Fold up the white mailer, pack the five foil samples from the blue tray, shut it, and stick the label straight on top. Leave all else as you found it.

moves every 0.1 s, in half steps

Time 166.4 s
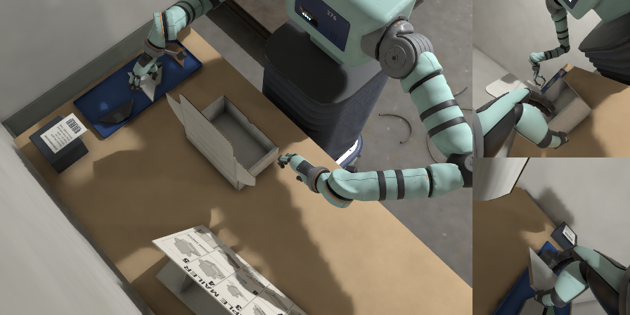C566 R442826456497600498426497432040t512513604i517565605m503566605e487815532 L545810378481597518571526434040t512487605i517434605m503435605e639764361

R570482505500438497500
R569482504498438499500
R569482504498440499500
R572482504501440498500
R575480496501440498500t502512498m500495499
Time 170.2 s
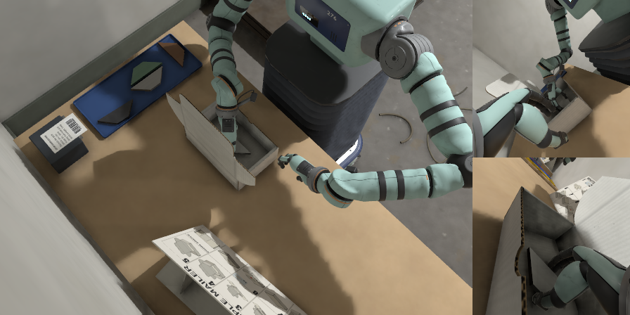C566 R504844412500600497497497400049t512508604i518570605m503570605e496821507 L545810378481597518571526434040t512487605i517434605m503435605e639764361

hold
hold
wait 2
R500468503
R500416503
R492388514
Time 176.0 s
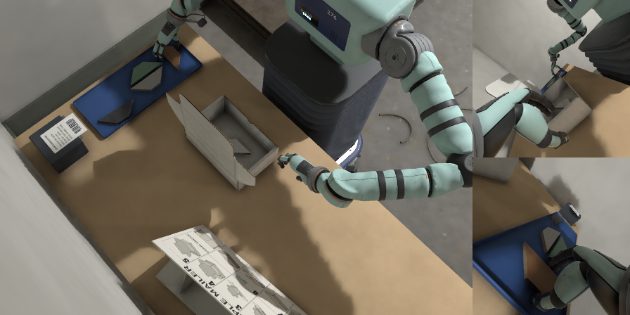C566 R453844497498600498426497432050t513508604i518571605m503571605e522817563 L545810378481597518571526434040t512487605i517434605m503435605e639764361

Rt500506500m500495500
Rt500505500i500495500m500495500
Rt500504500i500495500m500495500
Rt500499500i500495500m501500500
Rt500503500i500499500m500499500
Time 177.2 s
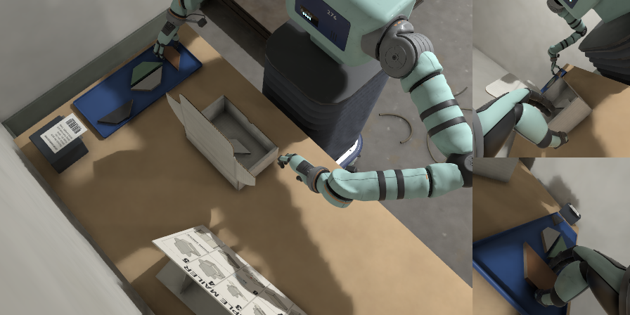C566 R453844497498600498426497432040t513513604i518566605m503566605e522817563 L545810378481597518571526434040t512487605i517434605m503435605e639764361

R505442491500496500500e471492505
R518438458500476500500e448488497
R531444423500454500500e424486485
R537448404500442500500e410484471
R540452396498438499500e404484456
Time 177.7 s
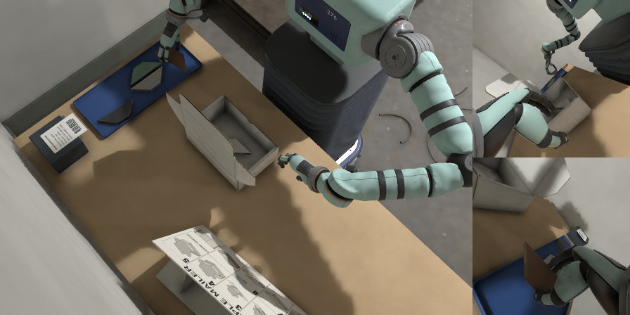C566 R458830483498600498449497414040t513513604i518566605m503566605e506814561 L545810378481597518571526434040t512487605i517434605m503435605e639764361

R541454395498438499500e406482442
R544458394498440499500e410482427
R553464396498452499500e427490415
R563472396498466499500e448500405
R573484397498482499500e472510401
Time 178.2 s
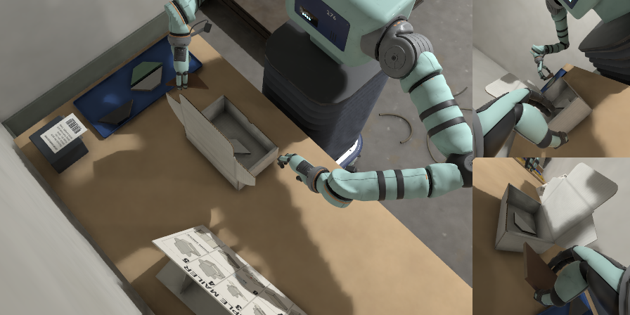C566 R471821454499600498494498400040t513513604i518566605m503566605e485811541 L545810378481597518571526434040t512487605i517434605m503435605e639764361

R580492400498494499500e491516400
R583496403t500512498e503518397
R582496402e514516393
R582496402e522512392
R581502406e530508399
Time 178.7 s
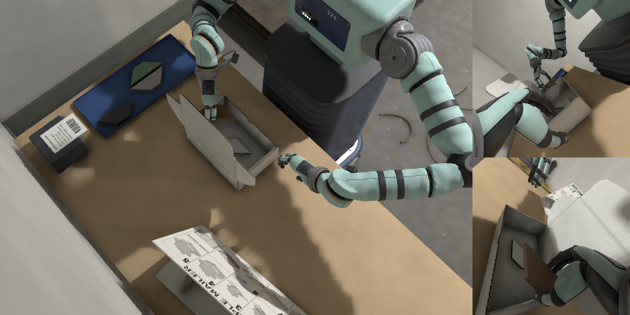C566 R490820429500600498497498400040t513513604i518566605m503566605e486815512 L545810378481597518571526434040t512487605i517434605m503435605e639764361

R570530420e542516429
R553560440
R531580468
R509584492
R500564503
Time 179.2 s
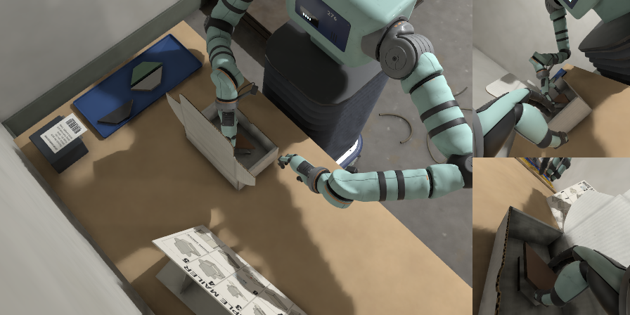C566 R504837412500600498497498400040t513513604i518566605m503566605e495820504 L545810378481597518571526434040t512487605i517434605m503435605e639764361

R500538503
R503516503
hold
R500498503
hold
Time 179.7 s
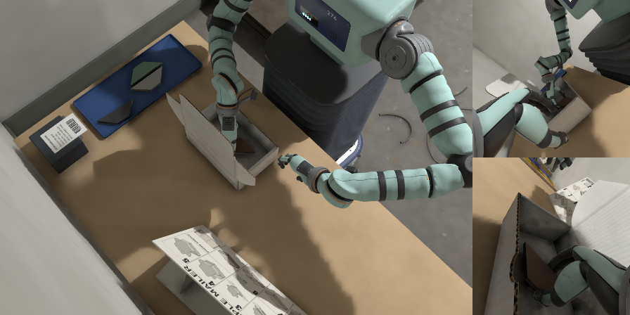C566 R504842412500600497497497400040t513513604i518566605m503566605e496821506 L545810378481597518571526434040t512487605i517434605m503435605e639764361

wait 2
Rt500506500i500496500m500497500
Rt501500500i500499500m500499500
Rt500499500i500501500m500501500
Rt500499500i500502500m500502500
Rt500499500i500503500m500503500
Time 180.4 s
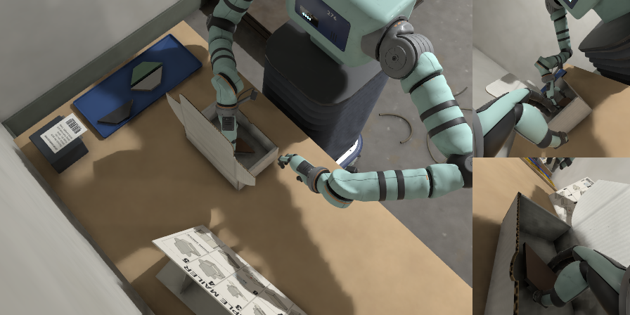C566 R504842412500600497497497400043t513511604i518567605m503567605e496821507 L545810378481597518571526434040t512487605i517434605m503435605e639764361

Rt500498500i500503500m500503500
hold
Rt500498500
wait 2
R500470503
R500418503
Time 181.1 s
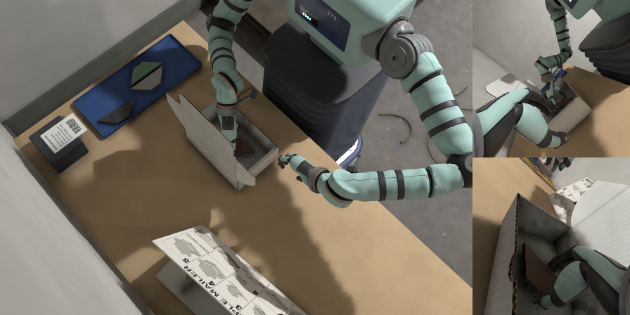C566 R504840413500600497496497400049t513509604i518570605m503570605e496820506 L545810378481597518571526434040t512487605i517434605m503435605e639764361

R490394515
R470404537
R449432564
R431466586e464488571
R424490598e474492592
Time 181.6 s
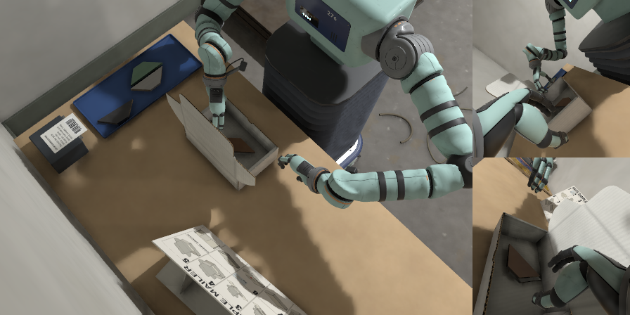C566 R494820425500600497497497400049t513508604i518570605m503570605e486815511 L545810378481597518571526434040t512487605i517434605m503435605e639764361

R423496599e479488599
R423496599e484484600
R421498598e491480598
R419500594502494501500e497476590
R416502592502484501500e499472578
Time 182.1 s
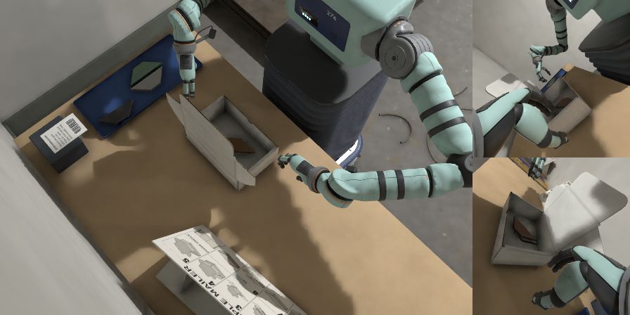C566 R474819449500600497497497400049t513508604i518570605m503570605e484811538 L545810378481597518571526434040t512487605i517434605m503435605e639764361

R410508587503470500500e492470558
R405514577503454500500e481468533
R401516569500444500500e468464511
R400516566500442500500e458458495
R400518566502442501500e452454480
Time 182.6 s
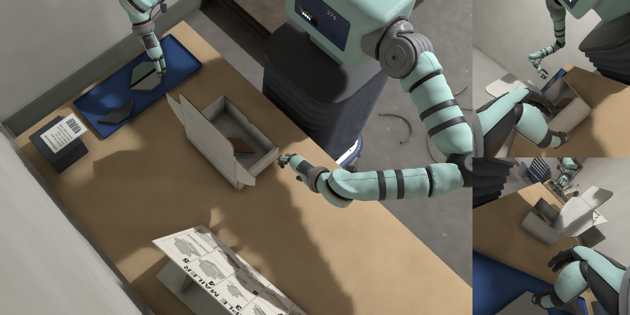C566 R446824472502600497541496409049t513508604i518570605m503570605e478802546 L545810378481597518571526434040t512487605i517434605m503435605e639764361

R400516566502440501500e446450465
R425516552502454501500
R466518526
R494514508503496503500
hold
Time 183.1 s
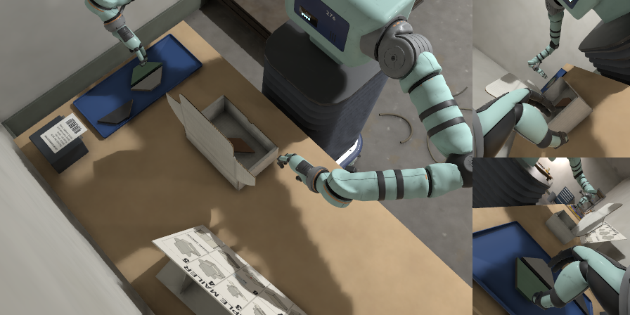C566 R431829482503600497567496426049t513508604i518570605m503570605e470795540 L545810378481597518571526434040t512487605i517434605m503435605e639764361

hold
R503498500
hold
hold
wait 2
R503496500
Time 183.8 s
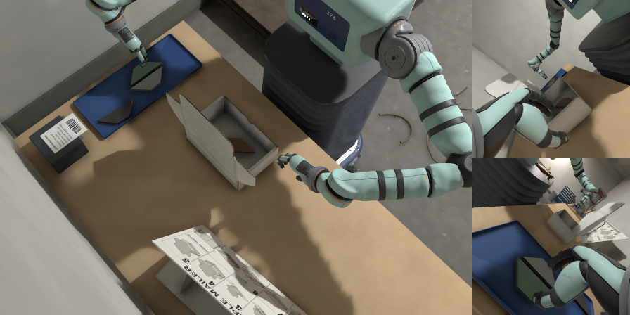C566 R431829482502600498567497426049t513508604i518570605m503570605e470795540 L545810378481597518571526434040t512487605i517434605m503435605e639764361

hold
hold
hold
R499520507511502512500
R497542513519504521500
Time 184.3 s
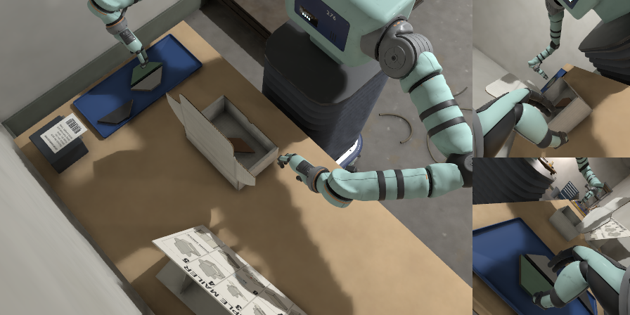C566 R430833483496600504567505426049t513508604i518570605m503570605e471796540 L545810378481597518571526434040t512487605i517434605m503435605e639764361

R497544510514502514500
R500538503
R502528501
R502520501
R502510501
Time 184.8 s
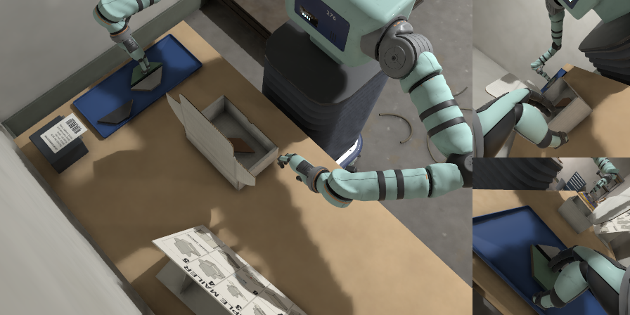C566 R430841484493599508566511426049t513508604i518570605m503570605e473800539 L545810378481597518571526434040t512487605i517434605m503435605e639764361

hold
R499502504
R495502509
R494502511502500501500
R494502511
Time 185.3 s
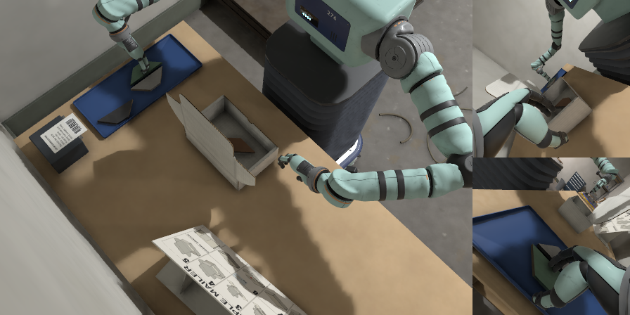C566 R429841485493599508566511426050t513508604i518571605m503570605e473800539 L545810378481597518571526434040t512487605i517434605m503435605e639764361

R497500507
R499496504i500498500m501500500
R500484503
R503474500498500499500
R512476489489500491500
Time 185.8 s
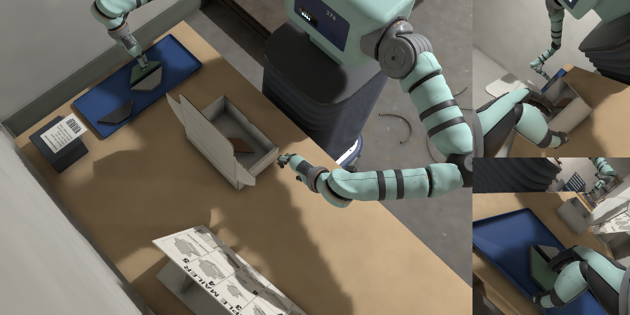C566 R429838485494600507566509425049t513508604i518570605m504570605e472798540 L545810378481597518571526434040t512487605i517434605m503435605e639764361

R519488482480500484500m499500500
R516512487486500486500
R507532495e510520478
R501530498498500499500
R502520501
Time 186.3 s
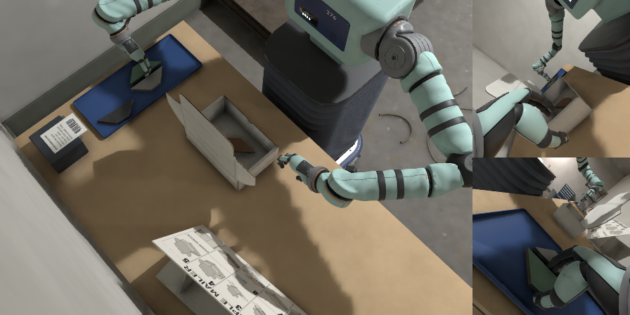C566 R431844482502600498566497425049t513508604i518570605m503570605e474802537 L545810378481597518571526434040t512487605i517434605m503435605e639764361

R502510501
hold
hold
R502498501
Rt500503500i500497500m500497500
Rt500506500i500495500m500495500
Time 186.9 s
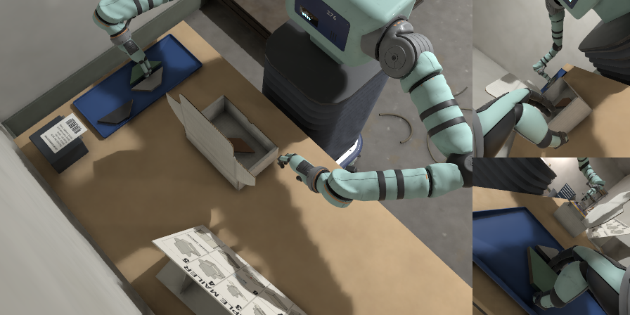C566 R431844482502600498566497425047t513509604i518568605m503569605e474802536 L545810378481597518571526434040t512487605i517434605m503435605e639764361

Ri500495500
Ri500495500m500495500
Rt500501500i500499500m501500500
Rt500506500i500497500m500499500
Rt500511499i500495499m500498499
Rt501514498i500493499m500496499
hold
Rt501513498i500492499m500495499
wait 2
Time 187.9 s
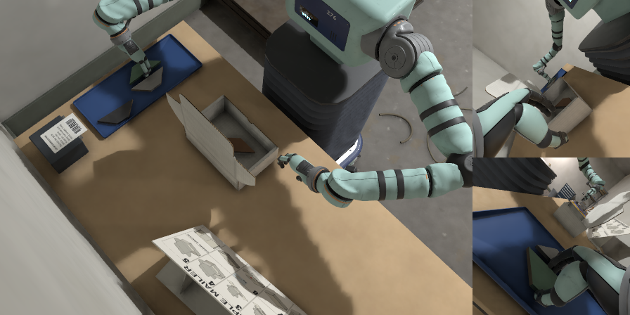C566 R431844482502600498566497425040t513512604i518565605m503566605e474802536 L545810378481597518571526434040t512487605i517434605m503435605e639764361

R503470500
R511442496500506500500
R540436476500524500500
R572444455500542500500
R590450442498552499500e542534531
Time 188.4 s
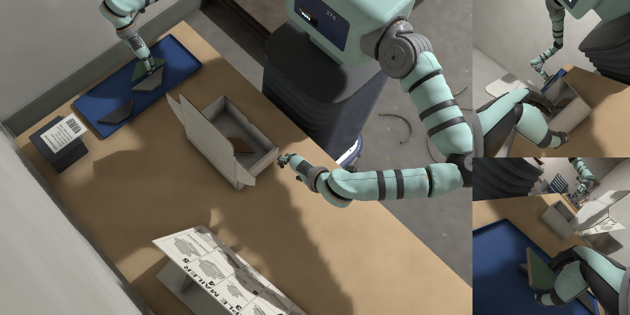C566 R437834478501600499556498417040t513512604i518565605m503566605e477802544 L545810378481597518571526434040t512487605i517434605m503435605e639764361

R597452437498556499500e543538517
R600454434498558499500e535532508
R600458434497556497500e525524494
R596466428496546499500e513524472
R592474420496532499500e503522446
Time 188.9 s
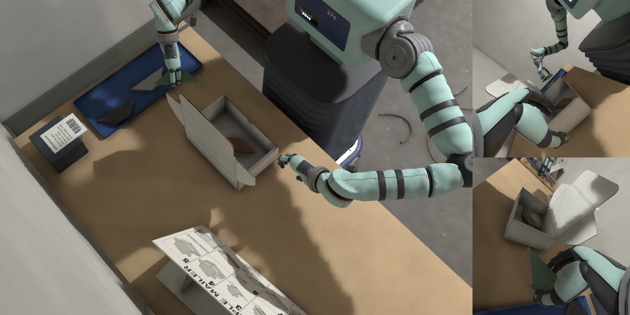C566 R466822458499600498505498400040t513512604i518565605m503566605e484810544 L545810378481597518571526434040t512487605i517434605m503435605e639764361

R586484412498518499500e496522422
R580490407498506499500e497520408
R579496405e505518401
R581496406e513516398
R581496406e520512395
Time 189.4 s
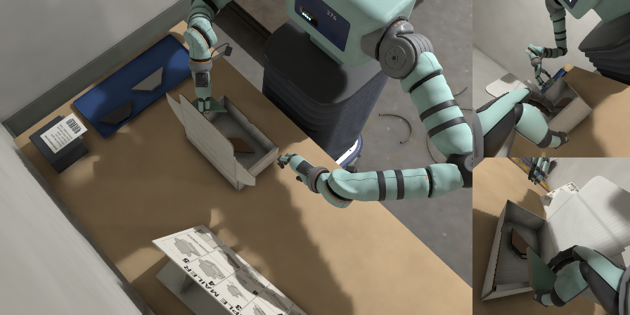C566 R488820432500600498496498400040t513512604i518565605m503566605e485814519 L545810378481597518571526434040t512487605i517434605m503435605e639764361

R577500408e526508400
R569522417e539512423
R558548434
R534570464
R510578490
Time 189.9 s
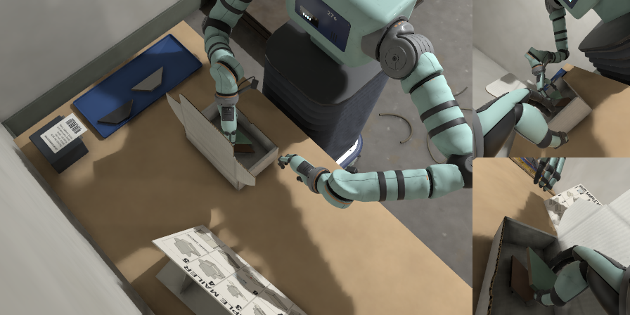C566 R504830412500600498497498400040t513512604i518565605m503566605e494818502 L545810378481597518571526434040t512487605i517434605m503435605e639764361

R499560504
R496538505
R499518504
R500504503
hold
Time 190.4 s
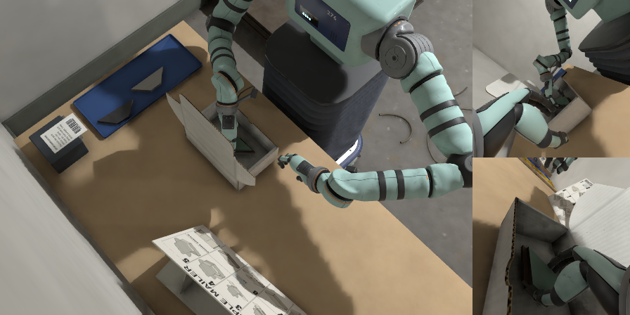C566 R504839412500600497497497400040t513512604i518565605m503566605e496820506 L545810378481597518571526434040t512487605i517434605m503435605e639764361

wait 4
R499496504
hold
hold
hold
Rt501506500i499496500m500498500
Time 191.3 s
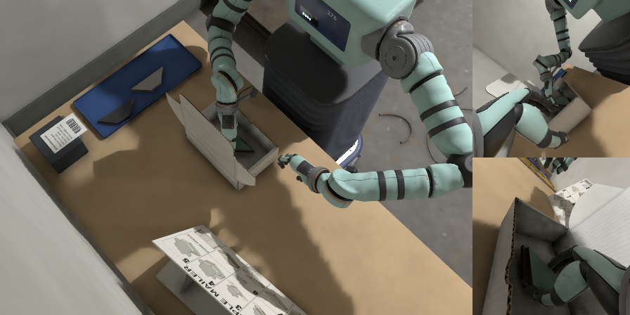C566 R504839413500600497497497400040t513512604i518565605m503566605e496820506 L545810378481597518571526434040t512487605i517434605m503435605e639764361

Rt501500500i500499500m500499500
Rt500499500i500501500m500501500
Rt500499500i500502500m500502500
Rt499498500i500502500m500503500
Rt499498500i500503500m500503500
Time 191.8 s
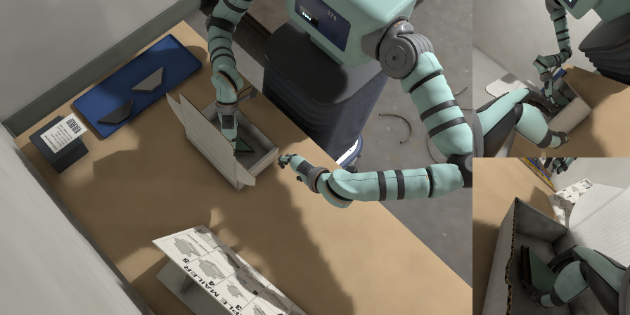C566 R504839413500600497497497400046t513510605i518567605m503568605e496820506 L545810378481597518571526434040t512487605i517434605m503435605e639764361

Rt499494500i500507500m500506500
hold
hold
Rt500499500
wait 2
R499470502
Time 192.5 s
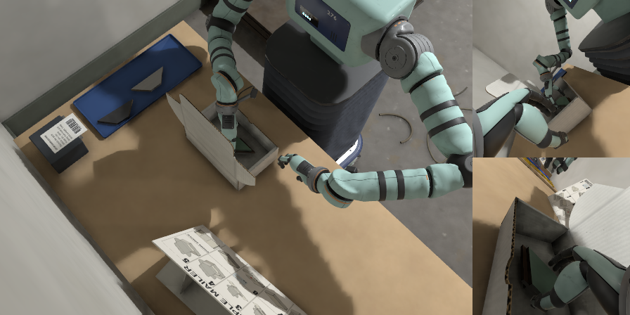C566 R504839413500600497497497400056t512505605i518574605m503574605e496820506 L545810378481597518571526434040t512487605i517434605m503435605e639764361

R499422502
R488404518
R465418546
R445444571
R433474587e467490573
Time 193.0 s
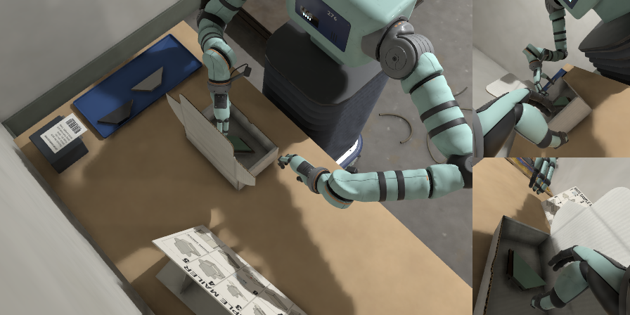C566 R497820421500600497497497400056t513505605i518574605m503574605e487815508 L545810378481597518571526434040t512487605i517434605m503435605e639764361

R425492594e477494589
R424496595e480490595
R425496594e486484597
R426498595e493480595
R423500592502494501500e497478587
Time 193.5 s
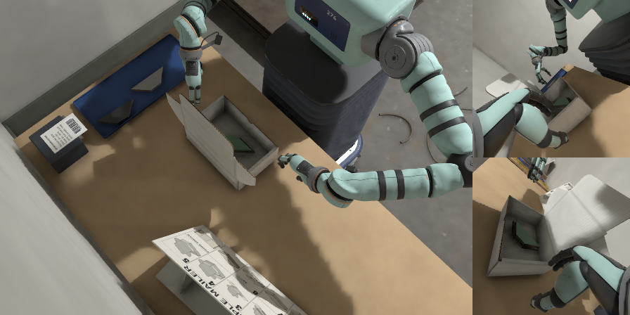C566 R477819446500600497497497400056t513505605i518574605m503574605e484812533 L545810378481597518571526434040t512487605i517434605m503435605e639764361

R417504584502480501500e495474570
R415510570503466500500e488472547
R420514551500454500500e476472517
R425516539500446500500e468472495
R428516532502444501500e461468479
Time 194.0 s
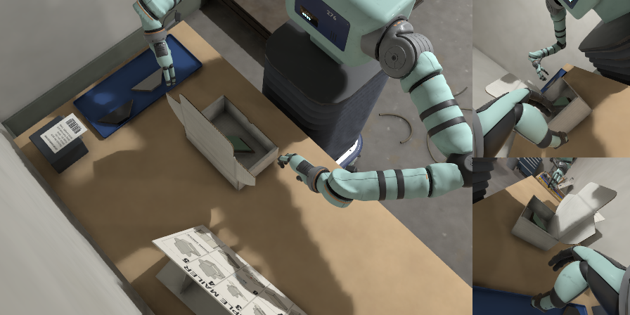C566 R455823463501600497532496405056t513505605i518574605m503574605e480805543 L545810378481597518571526434040t512487605i517434605m503435605e639764361

R429516530502444501500e458464469
R431516532502444501500e456462462
R448516523500456503500
R476518511500480503500
R496514505
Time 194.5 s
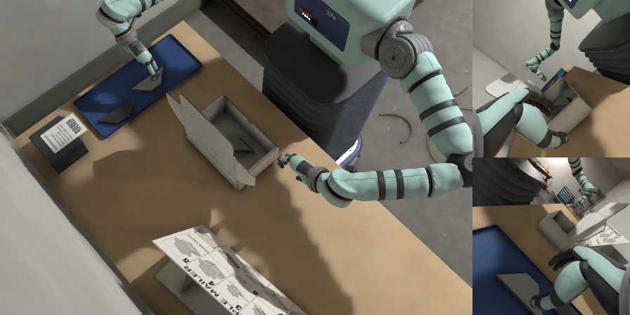C566 R440827469502600497567496426056t513505605i518574605m503574605e471798536 L545810378481597518571526434040t512487605i517434605m503435605e639764361

R503506503502500501500
hold
hold
hold
hold
hold
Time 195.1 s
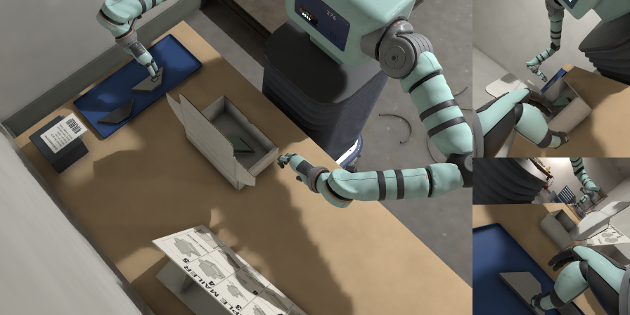C566 R440829469502600498568497426056t513505605i518574605m503574605e471799536 L545810378481597518571526434040t512487605i517434605m503435605e639764361

R504496501
hold
hold
hold
R503530500500502500500
R504560498500504500500
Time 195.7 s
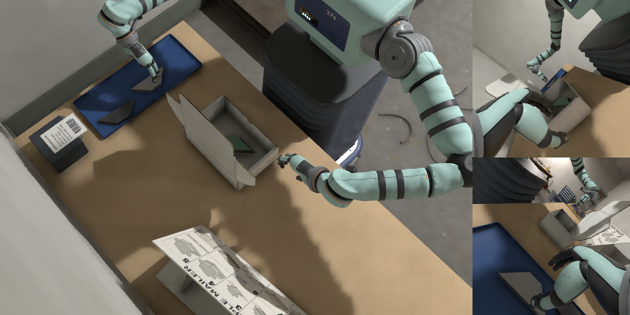C566 R440832469502600498567497426056t513505605i518574605m503574605e472800535 L545810378481597518571526434040t512487605i517434605m503435605e639764361

R504558498
R503544500
R502530501
R502518501
R502508501
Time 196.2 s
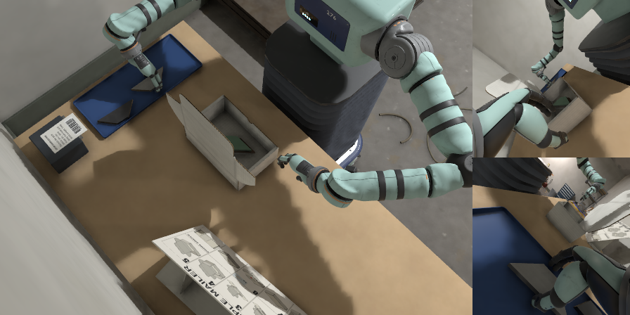C566 R441844469502600498566497425056t513505605i518574605m503574605e476805533 L545810378481597518571526434040t512487605i517434605m503435605e639764361

hold
hold
Rt500502500i500498500m500497500
Rt500505500i500495500m500495500
Rm500495500
Rt500505500i500495500m500495500
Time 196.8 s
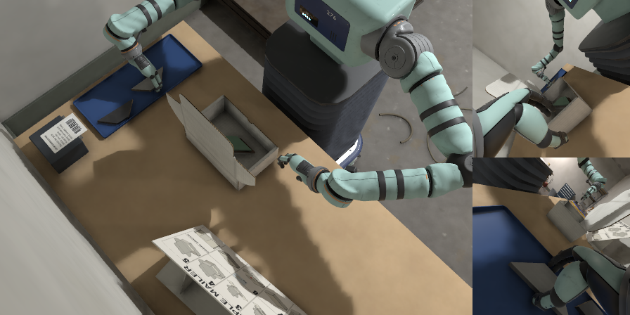C566 R441844469502600498566497425049t513508605i518570605m503570605e476805533 L545810378481597518571526434040t512487605i517434605m503435605e639764361

Rt500504500i500495500m500495500
Rt500504500i500495500m500495500
Rt500504500i500495500m500495500
Rt500499500i500495500m501500500
Rt500503500i500498500m500499500
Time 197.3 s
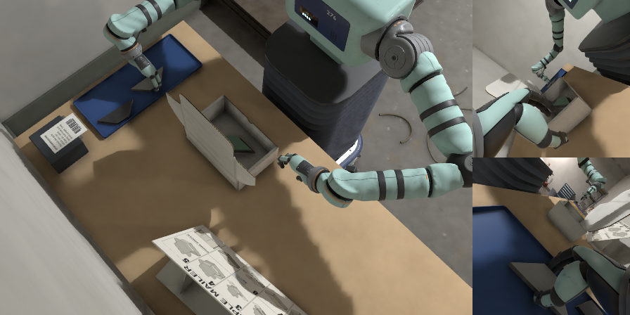C566 R441844469502600498566497425042t513510605i518564606m503565606e476805533 L545810378481597518571526434040t512487605i517434605m503435605e639764361

Rt500509499i500496499m500498499
Rt501515498i500494499m500496499
Rm500496499
Rt501514498i499492499m500494499
hold
Ri499491499
hold
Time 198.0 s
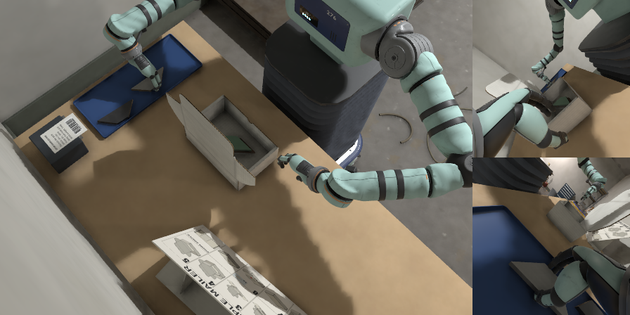C566 R441844469502600498566497425040t513512604i517564606m503564605e476805533 L545810378481597518571526434040t512487605i517434605m503435605e639764361

hold
R502470501
R506444499500506500500e491488511
R529438490500524500500
R555442480500540500500
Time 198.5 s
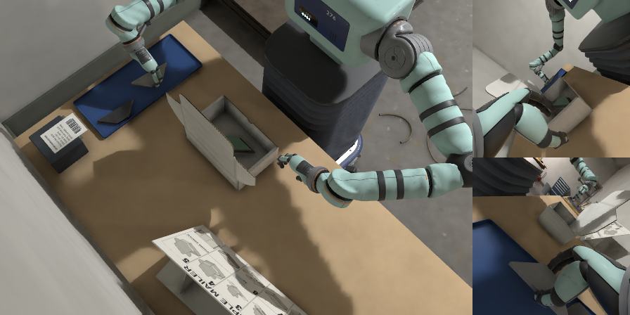C566 R445834467501600498556498418040t513511604i517564606m503564605e476804536 L545810378481597518571526434040t512487605i517434605m503435605e639764361

R567450477500550500500
R573454474498556499500e536524529
R575456471498558499500e533524519
R576458466498556499500e524518509
R581466450498546499500e512516482
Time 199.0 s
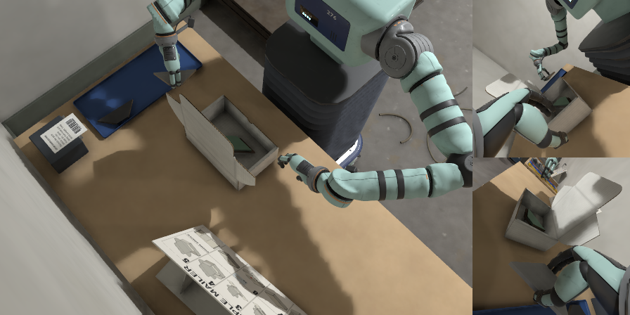C566 R465822458499600498508498400040t513511604i517564606m503564605e484809543 L545810378481597518571526434040t512487605i517434605m503435605e639764361

R584474434498532499500e502518453
R582484420498518499500e496520428
R579492412e499520412
R576496409e505518404
R574496411e511514404
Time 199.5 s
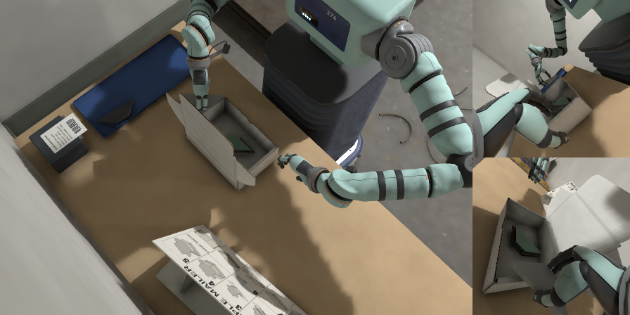C566 R486820434499600498496498400040t513511604i517564606m503564605e484814524 L545810378481597518571526434040t512487605i517434605m503435605e639764361

R576496412t499513498e519510403
R575500414e527508406
R568518421
R557540435
R533558462
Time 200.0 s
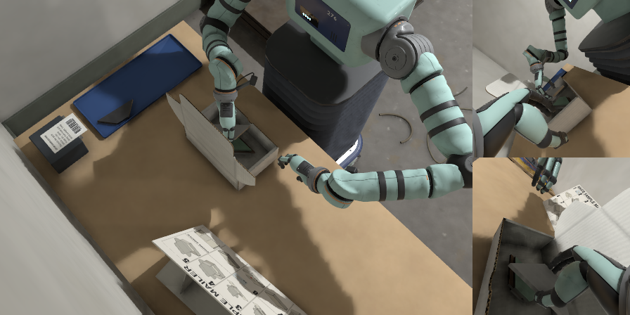C566 R504826413499600498497498400040t511511604i517564606m503564605e491817501 L545810378481597518571526434040t512487605i517434605m503435605e639764361

R510568490
R499556504
R498534506
R497514503t502513499
R499504502
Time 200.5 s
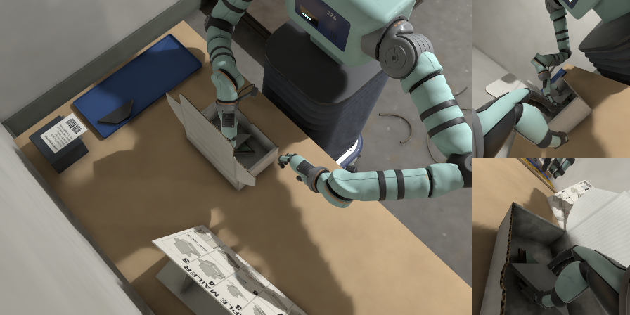C566 R504837412500600498497498400040t512511604i517564606m503564605e495820505 L545810378481597518571526434040t512487605i517434605m503435605e639764361

hold
hold
hold
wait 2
R499496504
hold
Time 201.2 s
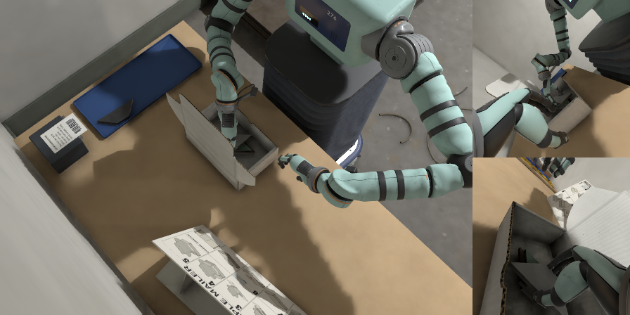C566 R504837412500600498497498400040t512511605i517564606m503564605e495820505 L545810378481597518571526434040t512487605i517434605m503435605e639764361

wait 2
Rt500507499i500496499m500498499
Rt500501500i500499500m500499500
Rt500499500i500501500m500501500
Rt500499500i500502500m500502500
Rt500498500i500502500m500503500
Rt500497500i500503500m500503500
Rt500493500i500509500m500508500
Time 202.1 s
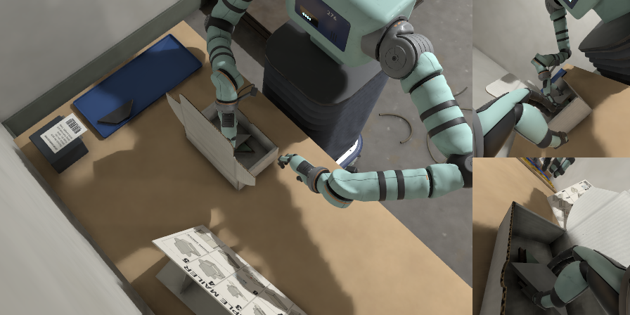C566 R504837413500600498497498400046t512508605i517567606m503567606e495820505 L545810378481597518571526434040t512487605i517434605m503435605e639764361

Rt500496500i500508500
Ri500505500
Rt501501500
hold
hold
R499470504
